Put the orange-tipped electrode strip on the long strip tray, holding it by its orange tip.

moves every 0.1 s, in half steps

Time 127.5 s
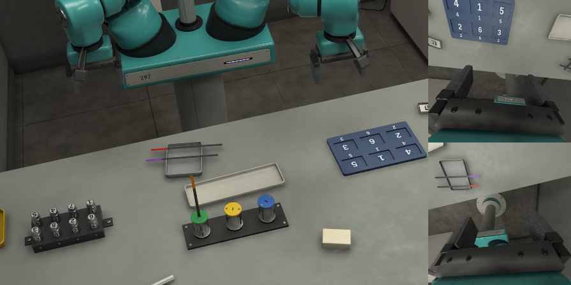C544 R410739552500600500401500484094 L546749555500600501401500484094

L500500500500500500496
L495500495498502500500
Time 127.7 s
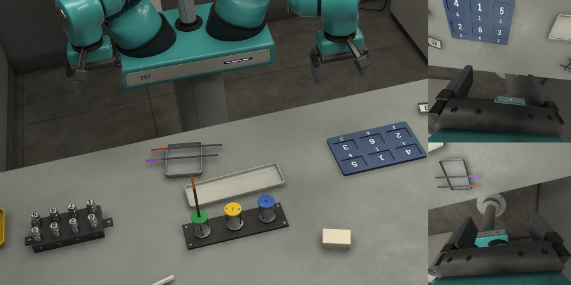C544 R410739552500600500401500484094 L546749555499600500401500484090

L489500488493506504491
L478502476485512508500
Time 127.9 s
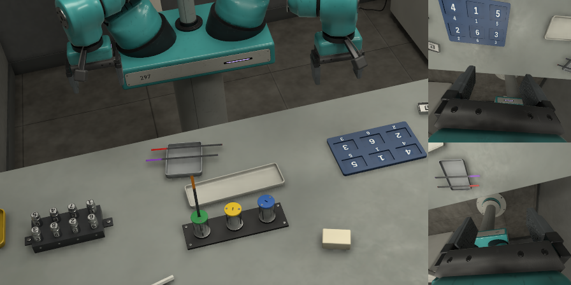C544 R410739552500600500401500484094 L545749553497600497401497487085

L467504465480520511494
L456504453476524514500
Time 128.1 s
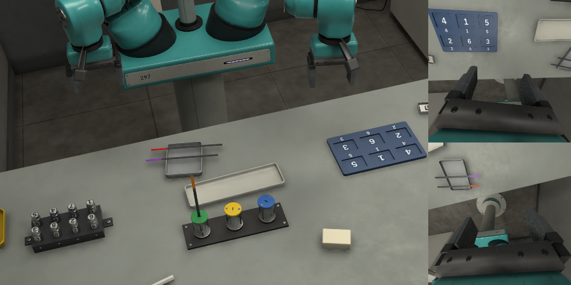C544 R410739552500600500401500484094 L540750549492599489400492496079

L450504446475524514495
L443504439475524514500
